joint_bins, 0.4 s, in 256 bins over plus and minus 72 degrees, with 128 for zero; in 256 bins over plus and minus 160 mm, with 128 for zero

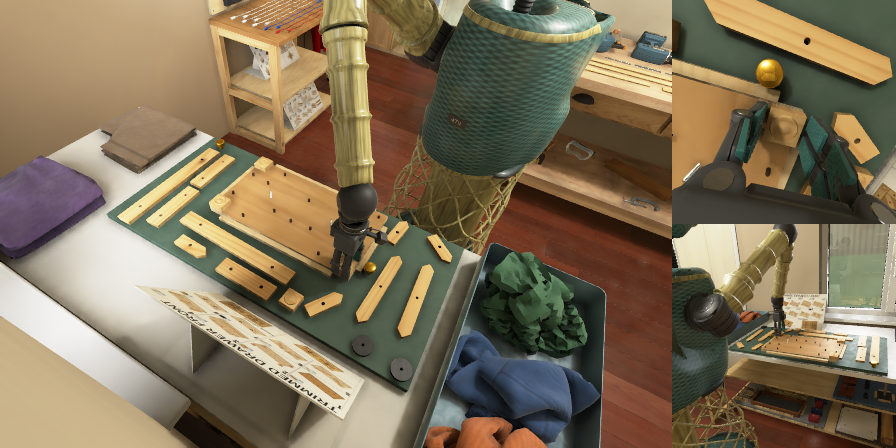R joints 127 1 31 104 -46 -36 -46, 689 36 67, 1 0 -100, 97 26 1, 53. Torso joints 614. Base. Camera 1118 338 825, -50 -41 -76, -69 72 7

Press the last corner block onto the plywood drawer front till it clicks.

129 132 131 122 131 119 121 121 128 128 128 128
